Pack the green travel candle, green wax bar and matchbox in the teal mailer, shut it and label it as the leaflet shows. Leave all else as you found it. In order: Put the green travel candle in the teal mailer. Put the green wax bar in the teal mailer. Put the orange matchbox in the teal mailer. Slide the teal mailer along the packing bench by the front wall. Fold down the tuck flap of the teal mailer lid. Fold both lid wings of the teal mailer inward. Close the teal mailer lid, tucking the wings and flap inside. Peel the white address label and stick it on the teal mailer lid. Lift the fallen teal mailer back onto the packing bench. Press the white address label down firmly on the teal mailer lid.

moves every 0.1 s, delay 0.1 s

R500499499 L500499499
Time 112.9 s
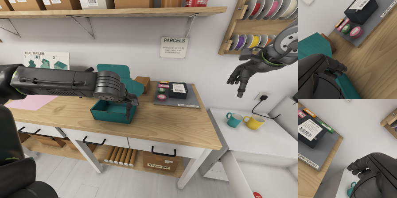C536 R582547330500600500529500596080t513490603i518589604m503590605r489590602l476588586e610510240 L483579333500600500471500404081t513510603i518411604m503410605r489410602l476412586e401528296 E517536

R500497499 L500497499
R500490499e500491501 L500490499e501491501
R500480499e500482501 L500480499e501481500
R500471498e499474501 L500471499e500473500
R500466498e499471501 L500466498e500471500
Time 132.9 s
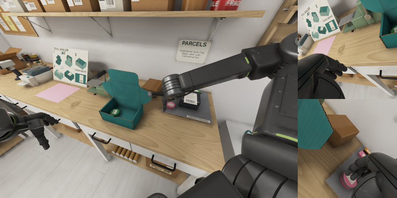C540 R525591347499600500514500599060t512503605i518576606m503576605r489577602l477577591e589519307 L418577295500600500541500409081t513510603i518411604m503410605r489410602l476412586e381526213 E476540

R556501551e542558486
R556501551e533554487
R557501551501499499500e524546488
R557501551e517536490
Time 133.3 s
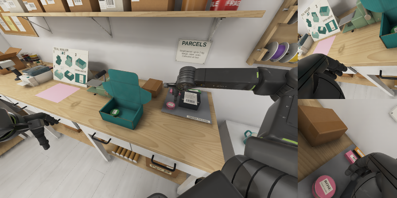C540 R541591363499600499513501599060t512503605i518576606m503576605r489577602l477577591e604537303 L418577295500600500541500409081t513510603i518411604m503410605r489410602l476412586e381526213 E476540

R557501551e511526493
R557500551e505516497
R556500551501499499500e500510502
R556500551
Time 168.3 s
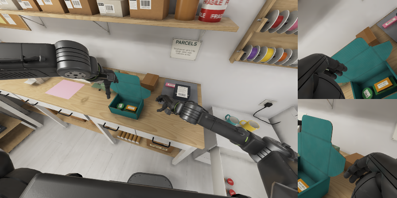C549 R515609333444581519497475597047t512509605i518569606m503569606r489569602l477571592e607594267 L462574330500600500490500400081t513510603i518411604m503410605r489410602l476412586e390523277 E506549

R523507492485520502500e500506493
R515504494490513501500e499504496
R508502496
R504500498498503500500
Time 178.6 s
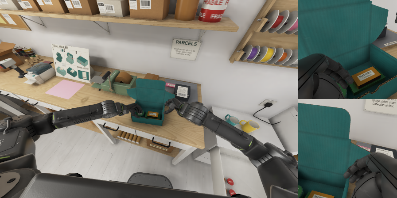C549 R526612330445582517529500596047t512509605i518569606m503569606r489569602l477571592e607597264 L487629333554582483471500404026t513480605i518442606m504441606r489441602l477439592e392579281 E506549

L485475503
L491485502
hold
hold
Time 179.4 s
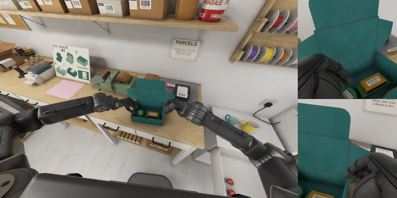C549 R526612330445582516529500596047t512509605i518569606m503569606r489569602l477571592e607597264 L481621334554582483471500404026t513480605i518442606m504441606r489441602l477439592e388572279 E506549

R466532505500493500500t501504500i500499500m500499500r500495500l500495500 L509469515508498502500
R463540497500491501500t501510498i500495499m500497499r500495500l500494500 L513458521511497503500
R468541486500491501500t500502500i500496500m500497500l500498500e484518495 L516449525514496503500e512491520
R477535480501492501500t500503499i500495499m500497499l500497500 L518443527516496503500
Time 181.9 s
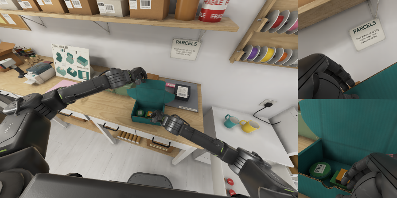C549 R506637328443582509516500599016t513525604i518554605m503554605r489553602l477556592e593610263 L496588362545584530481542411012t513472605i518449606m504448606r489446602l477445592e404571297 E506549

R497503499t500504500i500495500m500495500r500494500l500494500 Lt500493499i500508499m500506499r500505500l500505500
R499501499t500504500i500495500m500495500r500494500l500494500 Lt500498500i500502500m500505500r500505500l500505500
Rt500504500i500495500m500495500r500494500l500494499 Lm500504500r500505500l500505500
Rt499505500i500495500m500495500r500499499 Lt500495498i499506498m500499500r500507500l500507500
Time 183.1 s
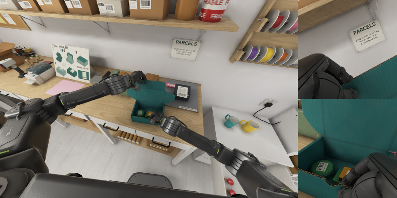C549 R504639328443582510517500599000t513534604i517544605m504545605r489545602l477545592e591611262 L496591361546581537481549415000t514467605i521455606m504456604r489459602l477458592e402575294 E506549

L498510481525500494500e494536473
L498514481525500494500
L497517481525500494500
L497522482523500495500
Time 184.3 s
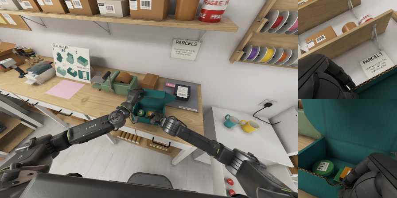C549 R505639328443582510516500599000t513534604i517545605m504545605r489545602l476544591e591611263 L495602348553547570488587451006t513470605i517451606m503453604r488452604l476454593e401601273 E506549

L503516494t500517499i500486499m500482500r502484497l501478498e504507494
L502516497t499512500m500486500r502489497l501485499e504507495
Rt503519491i500489495m500494497l501499500 L502516498t499506501i500494500m500490501r502490497l500494500e504506496
L501516500r502495499
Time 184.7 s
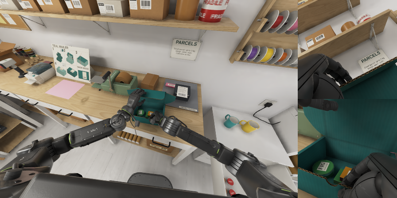C549 R505639328443582510517500599000t513534604i517545605m504545605r489545602l476544591e591611263 L495606346554546570489587452035t513484604i517438605m503435604r489435601l477434591e402603271 E506549

L502516501i501501500l499501500
Lm500502500r501499500
Li501503500m500504500r501500500l500502500
Lm500506500r500502501
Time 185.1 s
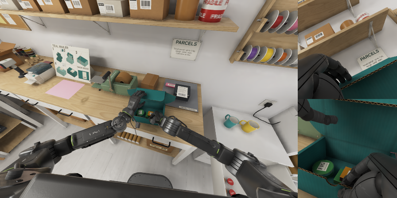C549 R505639328443582510517500599000t513534604i517544605m503545605r489545602l477544592e591611263 L495611347554546571489587452040t513485605i518435605m503429605r491429600l477434591e403605270 E506549

L501503499i500502500m500507500r499506502
Li499501500m500509500r499507502
Lm500509499r499506501
L501502500m500508499r499508500
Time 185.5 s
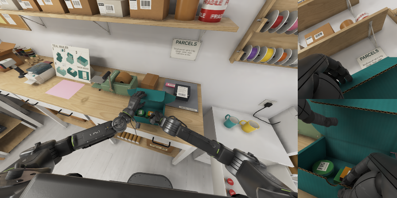C549 R505639328443582510517500599000t513534604i517544605m503545605r489545602l477544592e591611263 L495611347554546571489587452038t512485605i518437605m503430606r491430602l477435592e403605269 E506549

Li500499500m500507499r499507500
Lr499508500
Lr499507499
Lm500503499r499507499
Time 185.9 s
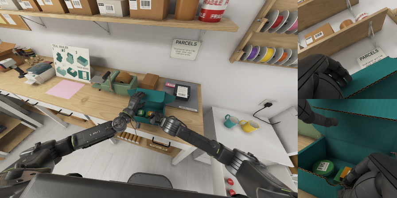C549 R505639328443582510517500599000t513534604i517544605m503545605r489545602l477544592e591611263 L495611347554546570489587452035t512485605i517437605m503437605r490434603l477435592e403605269 E506549

Lr500507499
Lm500500499r500507499
L496494494m500498500
Rr500498500l499499500 L489483485t500498500i500501500m500500501l500501500
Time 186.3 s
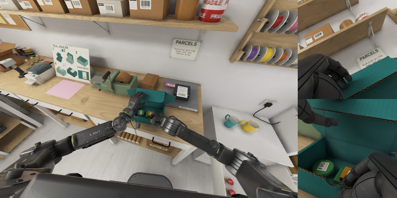C549 R505639328443582510517500599000t513534604i517544605m503545605r489545602l477544592e591611263 L496611347554546570489587452034t512485605i518437605m503440604r489435603l477435592e403605269 E506549

L478473479497500498500m500499501l500504500
Rt503517493i500491496m500496498 L469468477494501495500t501492498i500504499m500501500r500502500
Rt501508497i500496498m500498499r500499499 L464473484489502492500t501491498i500505499m500502499r500501500
Rt500499500i499500500m500501500r500500499l501500500 L463482495484503489500r500501500
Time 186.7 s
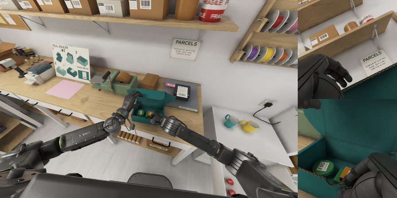C549 R505639328443582510517500599000t513534604i517544605m503545605r489544603l476544592e591611262 L489604341555548568491585448028t513480604i518439605m503439605r489439602l477439592e396600266 E506549

R505492498t500499500i499501500r500501500l501501500 L463491504481503487500t500495499i500503500m500502500e471461491
R512483497t500499500i500502500m500502500r500502500l500502500 L464495509480503486500i500502500m500502500
R520474497500500501500t500499500i500502500m500502500r500503500l500503500 L463497511479503486500t499506502i500498501m500499501
R526469496t500497500i500504500m500504500r500505500l500505500e526482500 L463497511479503486500t499506502i500498501m500500501
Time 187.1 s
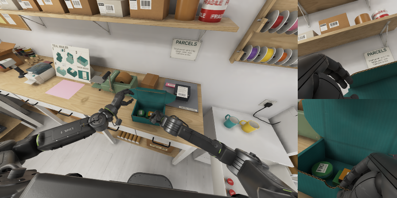C549 R506637328443582510517500599002t513531604i516546605m503546605r489546603l477545592e593610262 L479601341563552558498576435019t513474603i518443605m503441605r489440602l477439592e387588263 E506549

R536469498501502505500t500490499i500510500m500510500r500511500l500513500e535479491 L463498511479504486500i500499501
R548472500503504510500t500489500i501511500m500511500r501510500l500512500e543475478 L463498511479504486500
R558474502504506515500t500492500r501508500l500508500e549471466 L464499512479503486500
R564476502505507517500l500505500 L467500514479503487500e494487493
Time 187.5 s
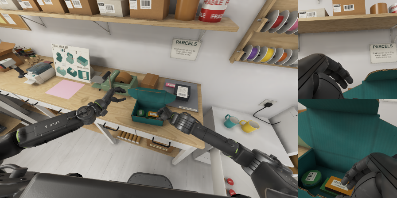C549 R518627328439578513519499598021t513522604i517556605m503556605r489556602l477557592e602604260 L466600345575552541506556417026t512480605i518441606m503441605r489440602l477439592e381578259 E506549

R566475504506507518500 L473503518479503487500e499495501
R565476507506507519500 L481507524479503486500
R559476517506508520500 L489510531479503486500
R549477530506508521500 L497513537479503486500
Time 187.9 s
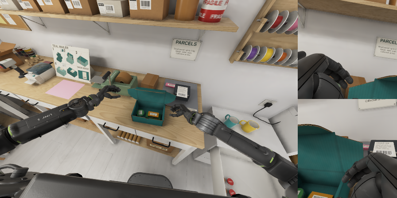C549 R537619330426564522527498596026t513520604i518559605m503559605r490559603l477561592e617594248 L458602351583549526510534406026t512480605i517441606m503441605r489440602l477439592e379575259 E506549

R536479543506509521500 L502515541480503486500
R523481553506508520500 L504516541480503487500e519493547
R513484552506508518500 L505514536483503489500e519492543
R506487545505506514500 L504510528486502492500
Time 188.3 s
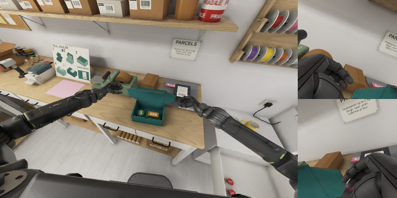C549 R548612343416545532535500594026t513520604i518559605m503559605r490559603l477561592e620590245 L459607363591539512509510401026t512480605i517441606m503441605r489440602l477439592e384574270 E506549

R503491531503505510500 L502506518491501495500
hold
hold
R499499501
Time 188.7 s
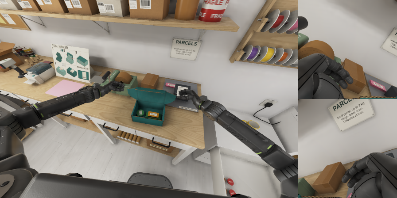C549 R549609353414534537540501592026t513520604i518559605m503559605r490559603l477561592e616593251 L459609368594534507508500400026t512480605i517441606m503441605r489440602l477439592e388572279 E506549

hold
hold
hold
hold
R494501498t500501500r500499500l500499500 L509502497t500499500i500501500m500501500r500501500l500501500
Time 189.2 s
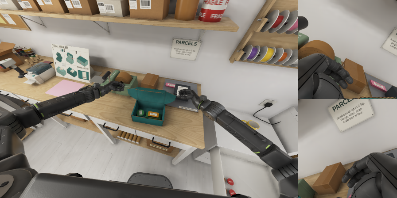C549 R549609354414534537540501592026t513520604i518559605m503559605r490559603l477561592e616594251 L459609369594534507508500400026t512480605i517441606m503441605r489440602l477439592e388572279 E506549

R487504498501501500500t500506499i500498500m500499500 L518504496501501500500
R480506498501502500500t500501500i500499500 L527506495500502500500
R478507498t500504499i500498500r500495500l500495500 L529506495500502500500t500497500i500504500m500503500r500503500l500502500
R480506498500502500500t500500501m500499500r500497500l500498500 L526505495500502500500t500495500i500507500m500505500r500505500l500505500
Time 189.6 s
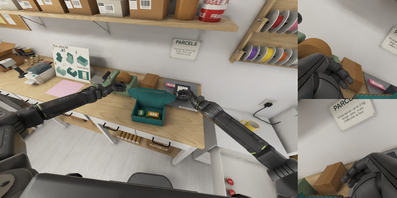C549 R546610354414534538541500591022t513523604i518557605m503558605r490558603l477560592e613597251 L464610368594534507507500400024t513479605i517442606m503442605r489441602l477440592e389573280 E506549

R483505499t500503500i500496500m500496500r500494500l500495500 L521504495t500495500m500506500r500505500
R486503499i500496500r500494500l500494500 L517503496t500495500i500507500m500506500r500505500l500505500
R488501500t500504500i500496500m500496500r500494500 L513502496t500495500i500507500m500506500r500505500l500505500
R492501500i500495500m500496500r500494499l500494500 Lt500495500i500507500m500506500r500505500
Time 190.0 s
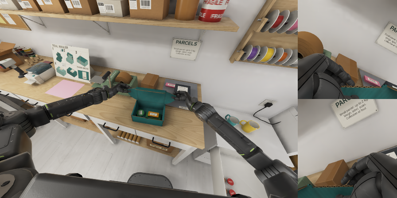C549 R540612354415534540542500591017t513525604i518554605m503555605r490552603l477555592e608603252 L471612367594534505506500400013t513474605i517449606m503448606r489447602l477445592e391575283 E506549

Rt500503500m500496500r500494499l500494500 L505500498t500495500i500507499m500506500r500505500l500505500
Rt500504500i500495500m500496500r500494500l500494500 Lt500495500m500506500r500505500l500505500
Rt500504500i500495500m500496500l500494499 Lr500505500l500505500
Rt500499500i500495500m500496500r500500499l500499499 Lt501488496i499506498m500502498r500509500l500509500
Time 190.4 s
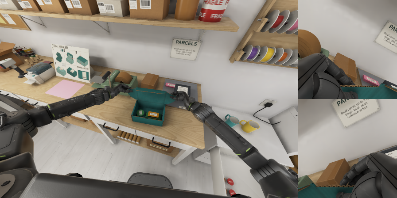C549 R538612354415534540542500591009t513528604i518549605m503550605r490545602l476548592e606604252 L473612367594534505506500400001t513470605i518457606m503455606r489453602l477450592e392576283 E506549

Ri500495500m500495500r500501499 Lt503478489i499512495m500504496r501505499
Ri500496500m500495500l501501500 Lt504470483i499516492m501507495r501505498l500502500
R499499498500501500500m500495500 L500500498500499500500r502506497l501502499
R498499495500505500500t500510498i500495498m500499499r500499500e492510495 L500499495500495500500t503471485i498517492r501504498
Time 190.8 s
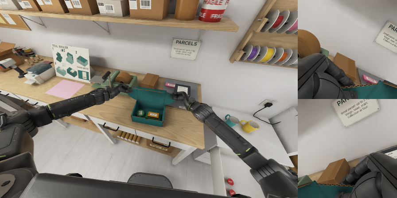C549 R538612354415534540542500591004t513528604i518544606m503546605r489545602l476546591e606604252 L473612367594534505505500400000t513468605i518458605m503457604r489457603l476456593e392576283 E506549

R496499491500511500500t502520492i499490495m500497497r500498499l500499500e481522487 L500500491500489500500m500506497l501502499
R494500487500517500500t503529486i499485492m501495496r501497499 L501500486500483500500
R493500486500522500500t503526487m501493496r501496499l500498499 L502500484500478500500l502501499
R492500486500525500500i499483492 L503500483500475500500e500530477
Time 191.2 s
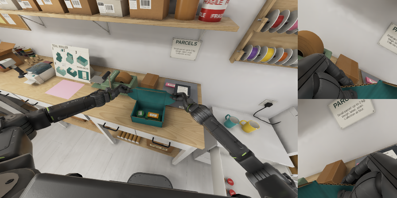C549 R537612352418534547550500587000t513533603i517543605m503544604r489545602l477547592e602609249 L473612365593535513514500401000t513467604i518458605m504457604r489457603l477456592e391578280 E506549

R492500488500526500500t504523489r500496498l501497499 L504500484500474499500e506535479
R490500489500527501500r500496498l501498500 L506500485500474499500m500506498l501500500e512538482
R489500490500527501500 L508501486500474499500e516538487
R487501491500527501500e437521491 L509501486500475500500e520536492
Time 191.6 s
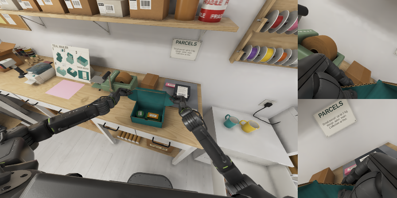C549 R536612350431535564568500573000t513533603i517542605m504544604r490544602l477546591e585621242 L473612362587535535537501407000t513467604i518458606m504457604r489457603l478456592e391587274 E506549

R486501492500525501500t502518492i499487494m500495498r501497499e448514498 L511501486500476499500t502478490i499513494m500504498r500503499l499501500e524534497
R486501493500520501500t501506498i500495498m500498499r500499500l500499500e462507503 L511501488500480499500t500492497i500505498m500501499r500501500l499500500e523529499
R487500495500515500500t500499500i499500500m500501500r500501500l500501500e474504505 L511501490500485499500t500501500i501500500m500499500r500499500l500499500
R488500496500509500500t499499500i499501500r500502500l499503500e485501506 L510502492499491500500t500502500i502499500m500499500r500498500l501498500
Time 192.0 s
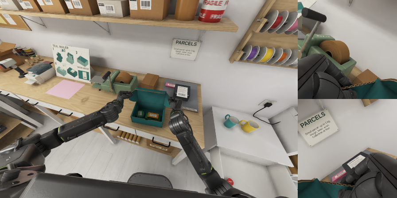C549 R533612347453534582587500550000t513533603i519543606m504544604r490544602l477545592e569627240 L475612359574534558562501422000t513467604i515457606m504456605r489457603l477456592e397597272 E506549

R489501496500505500500t499498500i500501500m500502500r500503500l500504500e494500506 L510502492499495500500t500502500i500499500m500498500r500498500l501497500
R490501496t499497500i500503500m500502500r500503500l500504500e497500504 L509501492t500502500i500499500m500498500r500497500l500497500
R491501495i499501499m500502500e496500502 L509500492t500503500i500498500m500497500r500497500l500496500
R490501495500501500500t500492500i499510499m500508500r500509500l500506500e493501501 L509500492501499500500t500508500i500490499m500492499r500491499l500492500
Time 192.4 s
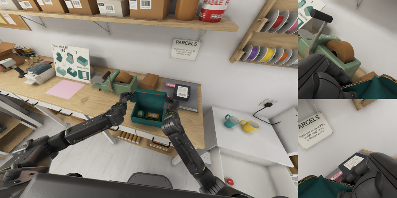C549 R530613346460534585591500542003t513531603i518546606m504546605r490546602l477548592e565627241 L477613356569535564568500427003t513469604i517454606m504454605r489454603l478454592e401601271 E506549

R490501495t500493501i499513499m500510500r500509500l499509500 L509501492t500508500i500488497m500490499r501489499l499489500
R490501496500502500500i500510498m500510500r500508499 L509501493500498500500i500488497m500489499r501492499
R490501496500502500500m499506500r500507500l500505500 L509500493500498500500t500501500i500495498m500494500r500497500l499497500
R490500497t500498501i501500500m499504500r500506500l500503500 L509500493500498500500t500502500i500498500m500495500r500497500l500497500
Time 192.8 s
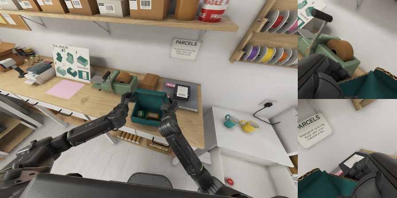C549 R527613345462534586591500541023t512523604i517559605m504558605r489557602l477557592e563628241 L480613354568534565569500428023t513477604i518441604m504442604r490443602l477443592e402603271 E506549

R490500497500501500500t500498500i501498501l500502500 L509500493i500502501l500498500
R490500497i501496501l500502500 L510500493i500503501
R490501498i500494500m500498500r500497500l500501500 L510500494i500505501m500501500r500501500
R492501498i500492499m500497500r500496500 Li500507500m500503500
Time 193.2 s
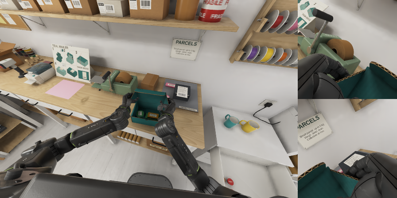C549 R525613344463534586592500539030t512521605i518564606m503563605r489563602l477560592e560628241 L482613353566535567571500429030t513479604i518437605m504437605r490439602l477440592e404605271 E506549

Ri500491499m500496500 Li500508500m500504501r500502500
Ri500491499r500498500 Li500509499m500504500
Ri499490498m500498500 Li500508499m500503500
Li500508499
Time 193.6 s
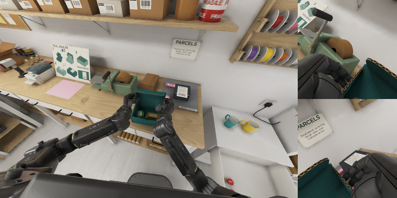C549 R523613344464534587592500539027t512521604i518561606m503560605r489559602l477561592e559628241 L483613352566534567571500430027t513479604i518439606m504440605r490441602l477440592e405606271 E506549

Ri499491498
Ri500491498
hold
Ri500491498 Li500506498
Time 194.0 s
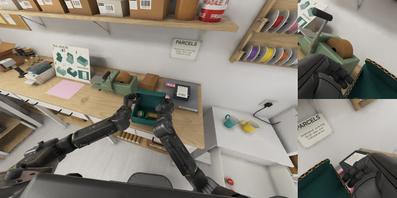C549 R523613344464534587592500539026t512521604i517560606m503559605r489559602l477561592e559628241 L483613352566535567571500430025t513479604i518442606m504442605r490442602l477440592e405606271 E506549

hold
Ri500491498
hold
hold
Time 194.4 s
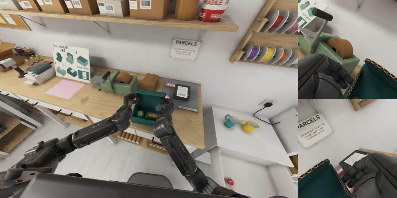C549 R523613344464534587592500539025t512521604i518558605m503559605r489559602l477561592e559628241 L483613352566535567571500430024t513479604i518442605m504442605r490442602l477440592e405606271 E506549

hold
Ri499493499l500499500 Li499505498
Rt500505500i500498500m500495500r500495500l500495500 Lt500496500i500502499m500504500r500505500l500505500
Ri500499500 Li500501500
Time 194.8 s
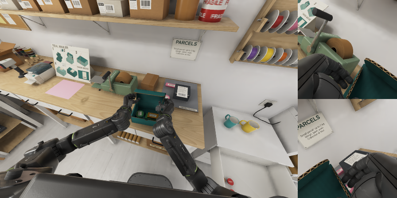C549 R523613344464534587592500539025t512521604i518558605m503559605r489559602l477560592e559628241 L483613352566535567571500430024t513479604i517442605m504442605r490442602l477440592e405606271 E506549

Ri500500499m500495500r500495500l500495500 Li500499500m500504500r500505500l500505500
Rt500504500i500499500m500499500r500495500l500495500 L502500499t500497500i500499500m500499500r500505500l500505500
Rt500504500r500495500l500495500 Lt500497500r500505500l500505500
Rt500504500i500499500m500499500r500495500l500495500 Lt500497500r500505500l500505500
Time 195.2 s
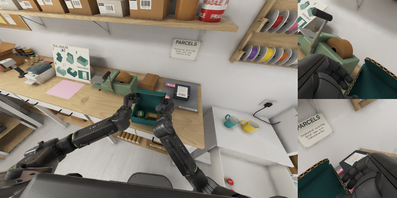C549 R523613344463534587592500539019t512525604i518559605m503556606r489553602l477554592e559628241 L483613352566534567571500429021t513475604i518440605m504444605r490448602l477446592e406606271 E506549

Rt500500499r500499500l500498500 Lt499497500i500499500r500505500l500505500
Rt500504499i500495499m500497499r500501500l500501500 Lt499497500r500505500l500505500
Rt501506498i500494499r500502500 Lt500497500r500500499l500505500
R499500500l500502500 Lt500497499i500502500r500494499l500492500
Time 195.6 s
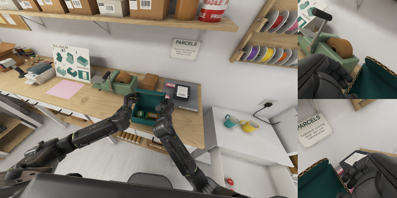C549 R523613344463534587592500539016t513529604i518559606m503556606r489550602l477551592e559628241 L483613352566535566571500429019t513472604i518438605m504443605r489452603l476453592e406606271 E506549

Rm501496499 Lt501494498i500504500m500502500
Rt500501500i500494499 Lm500503499
Rt499500500 Li500504499r500499500
Lt500498499
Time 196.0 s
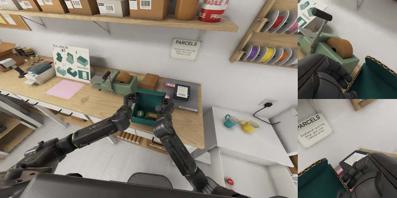C549 R523613344464534587592500539013t514532603i518559606m503556606r489551602l477553592e559628241 L483613352566535567571501429015t513468603i518439606m503442605r489446602l476445592e405606271 E506549

hold
hold
Ri499495499
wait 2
R498500498 L502500497
R498502496 L501502495
R497503493 L501504492
R497505490499500500500 L500506489499500500500
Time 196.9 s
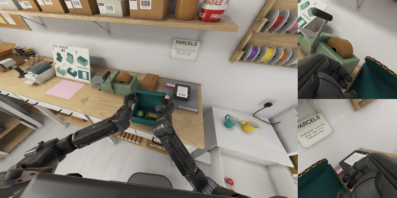C549 R523613344464534587592500539013t513531603i517558606m504556606r489551602l477553592e559628241 L483613351566535567571500429015t514468603i518439605m503442605r489447602l476445592e405606271 E506549

R496508488498500500500 L500508487498500501500
R495510486497499499500 L499510486498500502500e500507487
R495512485497499499500i500496499 L499512485497501503500e500508485
R495513485496499499500 L499513485497501503500e500507485
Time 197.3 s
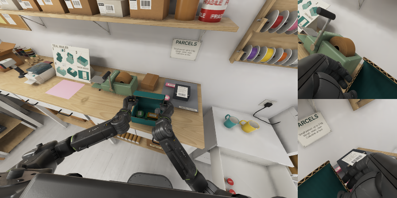C549 R522615340464536586592500538013t513531603i517558605m504555606r489551602l477553592e558628238 L482615348566536566571500430014t514467603i518439605m503443605r489447602l476445592e405607269 E506549

R496514485496499499500 L498514485497500503500e498504488
R497514486496499498500 L498515486497500503500
R498515487496499498500 L497516487497500503500
R499516488496500498500t500503499i500496499l500499500e505500492 L496515489497500503500
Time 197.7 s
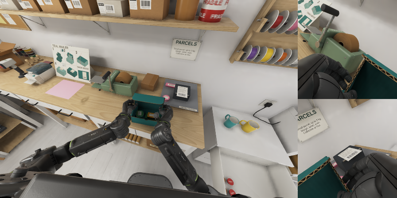C549 R521619336464540585592500539011t513532603i518557605m504554605r489551602l477553592e559629234 L482620344565540565571500430012t514467602i518440605m503444604r489447602l476445592e404608264 E506549

R501516488496500499500r500499500 L495516490497500503500
R502516489496500499500 L495516491497500503500
R502513491m500499500 L496513493
Lt500499500
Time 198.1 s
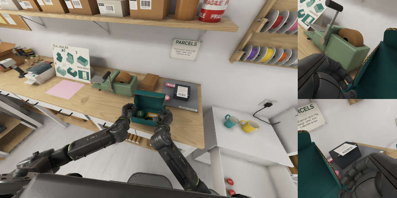C549 R521624333465543583592500539007t513534602i518554604m504553605r489550602l477552592e560629231 L480625341563544564571500429011t514467602i518442605m504445604r489447602l476445592e403608262 E506549

R501504497t500502500i500499500 L499504497t500498500i500501500
Rt501503500i500498500m500499500 Lt499505502i500500501m500501501r500502500l500503500
Rt500498502i500499501m499496500r500495500l500495500 Lt499502502i500502501m500503501r500504500l500506500
Rt500498502i500498501 Li500503501m500504501
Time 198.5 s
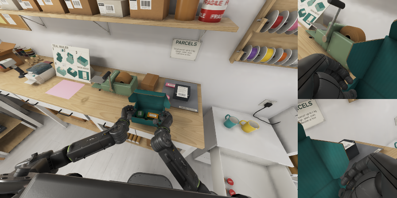C549 R521627331465545582592501539004t513536602i518552604m504552605r489550602l477552592e561629230 L479628340563545563571500429010t513466603i518443605m504445605r489447602l476445592e403609261 E506549

Rt499499502i500498501m500496501r500495500l500494500 Lt500498501i500505500m500505500r500504500l501506500
Rt500502501i500496500m500496500r500496500l500496500 Lt500497500i500506500m500505500r500504500
Rt500503500i500495500m500495500l500497500 Lt500496500i500506500m500506500r500504500l501501500
Rt500503500i500495500m500495500 Lt500496500i500506500m500505500r500504500
